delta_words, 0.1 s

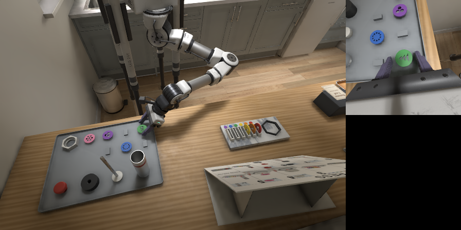R -146 626 427, -62 76 -19, -30 0 95, 60. Base. Camera 1533, -1 78 62, 100 1 0

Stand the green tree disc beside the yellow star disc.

R left 2 down 4 near 1 close 40
